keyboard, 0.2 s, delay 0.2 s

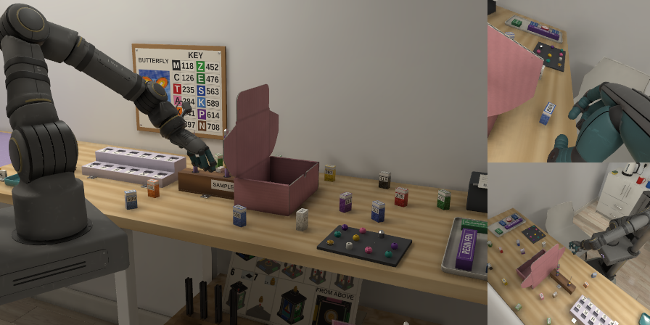R -91 374 1214, 28 93 24, 63 1 -78, 15, tips 14 20 90, 14 58 91, 5 36 62. Base. Camera 498, 0 28 96, 100 1 0

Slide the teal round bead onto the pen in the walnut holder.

> d36 f3 s29 e1
